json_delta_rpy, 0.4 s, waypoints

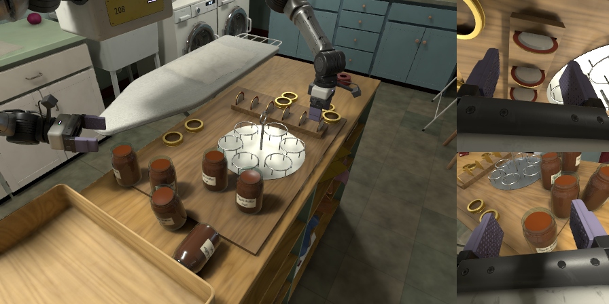R 175 -284 181, 76 63 -16, 64 -77 0, 88. L 579 296 95, 0 0 -100, 1 -100 0, 79. Base. Camera 837 -653 658, -43 65 -62, 83 56 0

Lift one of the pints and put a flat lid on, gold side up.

{"right": {"position": {"x": 19.7, "y": 16.4, "z": -72.5}}, "left": {"position": {"x": 0.9, "y": -0.8, "z": -9.6}}, "base": {"forward": 0.0, "left": 0.3, "turn_left": 0.0}}
